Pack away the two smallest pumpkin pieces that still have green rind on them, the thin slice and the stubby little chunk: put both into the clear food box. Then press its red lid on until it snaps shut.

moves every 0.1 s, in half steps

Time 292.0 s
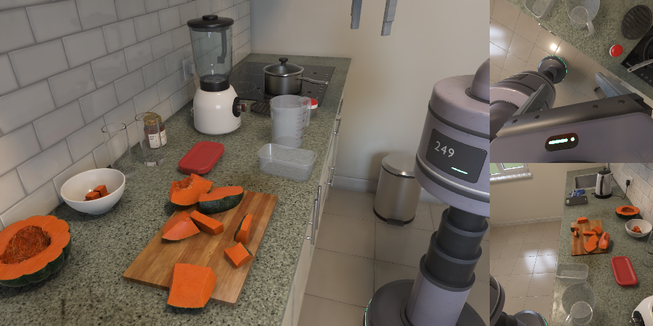C530 R585550520500600500455500589110e641453471

R500500500500500500460
R495502494500500500460
R488508484500498500460
R475514469500494500460
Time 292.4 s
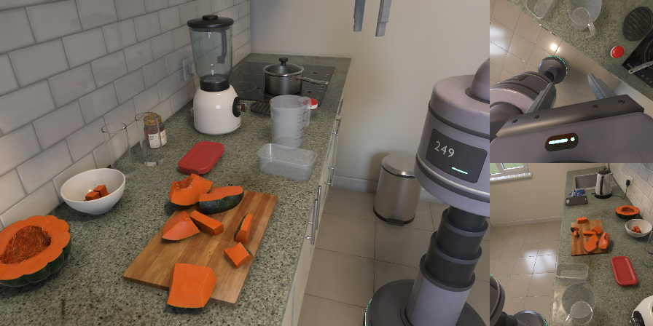C530 R583551517500600500454500589070e641453471

R462522451498490501478
R450528435497488502500
R440532425497488502500
R438534422497486502500
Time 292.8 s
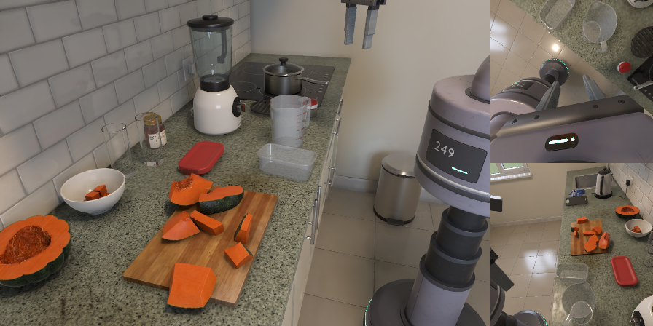C530 R572557503500600499446501584054e636454470

R438536419494486502500
R438536419495486504500
R435534418495486504500
R435534418495486504500
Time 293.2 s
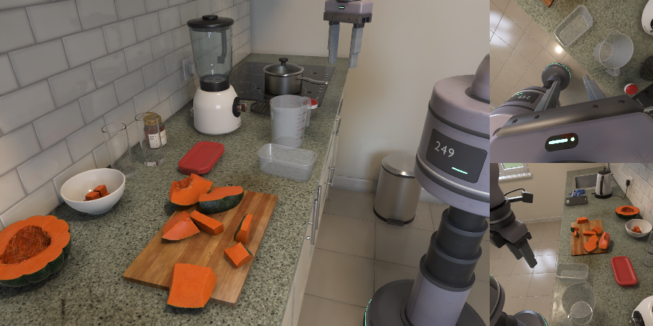C530 R558565486500600497437502578054e626456469

R437536420495486504500
R437536420495486504500
R437534417496486505500
R435534418496486505500
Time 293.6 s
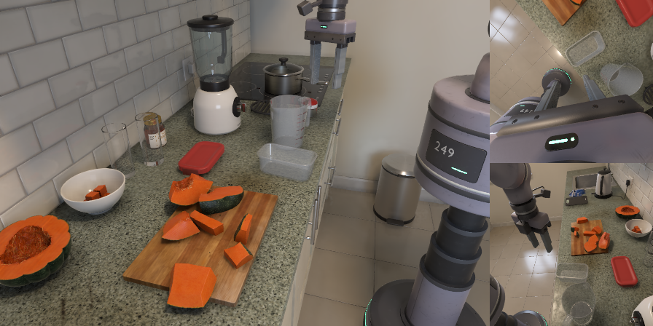C530 R544573468499600495430503571054e614461466

R435536418495486504500
R437536420495486504500
R437536420495486506500
R435534418495486506500
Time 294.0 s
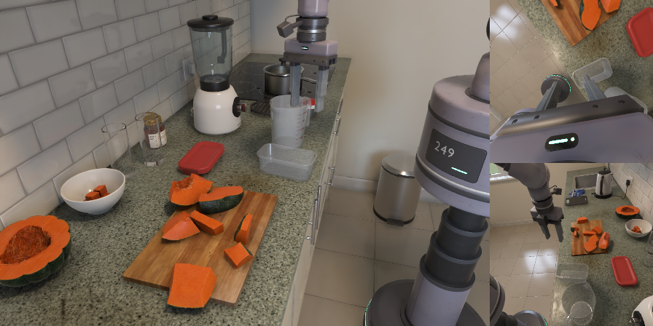C530 R531581451498600493422503563054e601469460

R435534418495486504500
R435536418495486504500
R435536418496488505500
R437536420496486505500
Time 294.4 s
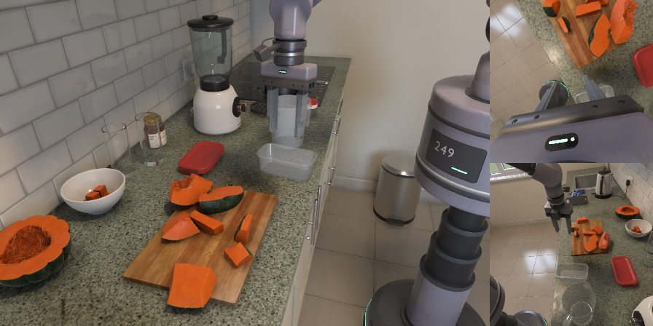C530 R517588433498600491416503555054e589480452

R437536420496486505500
R434536420495486506500
R434536420495486506500
R437540420496486505500
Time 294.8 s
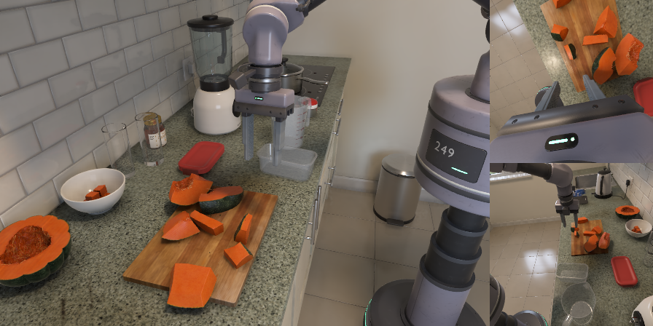C530 R503596416497599489411502545054e579497443

R439546423496486505500
R451558439495486506500
R466570460495486506500
R479562478496490505500
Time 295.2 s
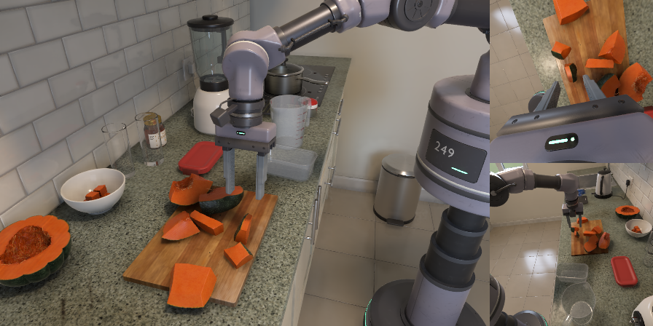C530 R494609405496599486407501536054e572520437

R489542491498494504500
R496522498
R498510501
hold
